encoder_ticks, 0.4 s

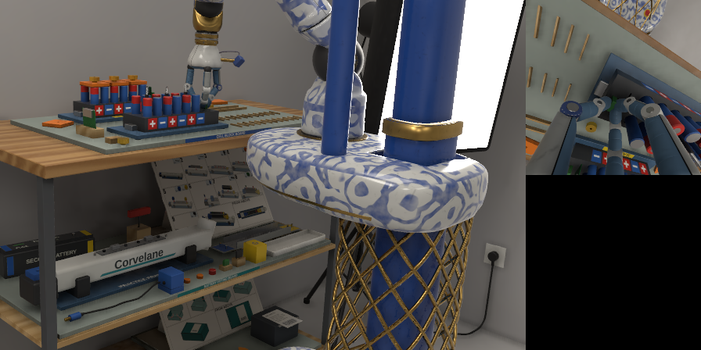R joints -59 38 -70 117 45 58 -122, 450 39 933, 0 3 -100, 3 100 3, 2, tips 0 -11 145, 5 6 144, -4 6 143. Torso joints 519. Base. Camera -839 1209 1186, 65 -72 -24, -73 -68 5
1371,2475,1249,3385,2560,2702,655,2,0,-11,145,5,6,144,-4,6,143,519,0,0,2048

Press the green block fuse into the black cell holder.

1375,2475,1255,3387,2563,2700,652,12,0,4,137,-11,-5,132,12,-5,131,519,0,0,2048
